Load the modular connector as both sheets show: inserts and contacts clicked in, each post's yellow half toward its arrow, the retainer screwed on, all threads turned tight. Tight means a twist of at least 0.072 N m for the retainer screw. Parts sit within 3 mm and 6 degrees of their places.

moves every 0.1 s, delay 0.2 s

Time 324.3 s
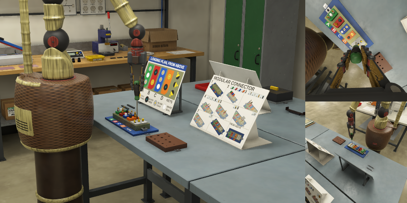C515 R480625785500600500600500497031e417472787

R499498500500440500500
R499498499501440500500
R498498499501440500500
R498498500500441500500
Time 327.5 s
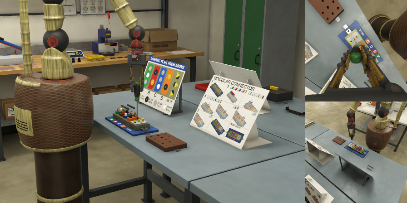C515 R480627785500600499401500516031e419473787

R497502500500561499500
R498502500500561499500
R498502500500560499500
R498502500500560499500
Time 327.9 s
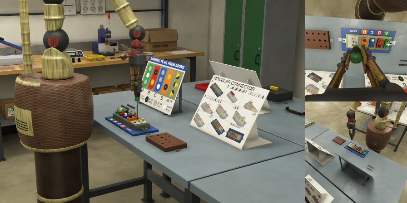C515 R480627786499600499448500585031e419473787

R498502500500561499500
R498502500500561499500
R498502500500561499500
R498502500500561499500
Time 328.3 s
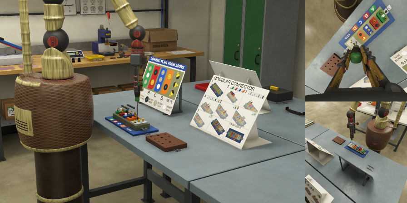C515 R480627786499600499530501596031e419473787

R498502500500561499500
R498502500500561499500
R498502500500561499500
R498502500500561499500
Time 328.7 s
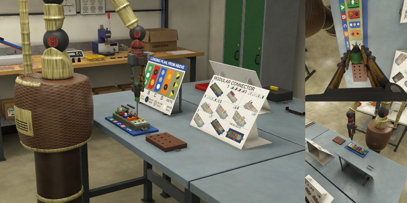C515 R480627786499600500592501540031e419473787

R498502500500559499500
R498502500500549499500
R498502500500536499500
R498500500500520499500
